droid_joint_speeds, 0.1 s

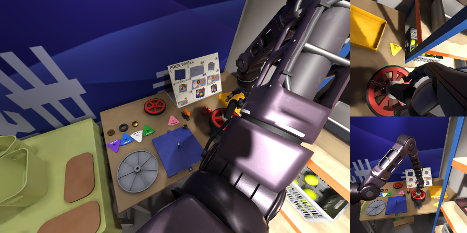R joints -5 135 -64 105 136 -38 114, 190 -556 287, 36 22 -90, -78 -47 -43, 49, tips 12 8 105, 20 70 105, 6 70 105, -8 34 55, -18 32 50. Torso joints 763. Base. Head -48 50. Camera 101 -61 700, 43 -48 -77, -74 -67 0

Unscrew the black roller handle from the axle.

[0.07, -0.06, 0.06, -0.08, 0.32, -0.38, 1.57, 0.50, -0.001, 0.024, 0.000, 0.000, -0.024, 0.000, 0.000, -0.024, 0.000, 0.000, 0.000, 0.000, 0.000, 0.000, 0.000, -0.004, 0.000, 0.000, 0.00, 0.00, 0.00]
